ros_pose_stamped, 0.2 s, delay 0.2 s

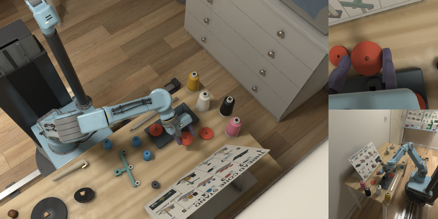R 511 365 79, 65 -2 -76, -3 -100 -1, 56. Base. Camera 846 40 1228, -37 28 -88, 61 79 -1
pose: {position: {x: 0.5113, y: 0.3645, z: 0.0788}, orientation: {x: 0.937, y: -0.017, z: 0.348, w: 0.003}}
gripper: {position: 0.0565}
base: {forward: 0.0000, left: 0.0000, turn_left: 0.000}

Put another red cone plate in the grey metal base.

pose: {position: {x: 0.4268, y: 0.3724, z: 0.1150}, orientation: {x: 0.936, y: -0.039, z: 0.350, w: 0.014}}
gripper: {position: 0.0468}
base: {forward: 0.0000, left: -0.0001, turn_left: 0.000}
